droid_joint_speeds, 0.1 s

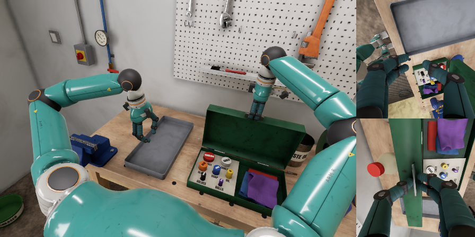R joints 135 63 -84 75 108 -100 -134, 571 -210 284, 16 -2 -99, -98 7 -16, 7, tips 0 -12 146, 12 12 147, -12 11 146. L joints 110 79 -52 125 -68 93 57, 394 162 209, 15 -18 -97, 93 -31 20, 26, tips 0 22 145, 12 -21 147, -12 -21 146. Torso joints 427. Base. Camera -124 -93 665, 80 22 -55, 30 -95 5

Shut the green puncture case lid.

[0.12, 0.10, -0.16, 0.23, 0.05, 0.13, 0.10, 0.95, 0.000, 0.000, 0.000, 0.000, 0.000, 0.000, 0.000, 0.000, 0.000, 0.00, 0.01, 0.00, 0.00, 0.00, 0.00, -0.01, 0.79, 0.000, 0.000, 0.000, 0.000, 0.000, 0.000, 0.000, 0.000, 0.000, 0.000, 0.000, 0.000, 0.00]
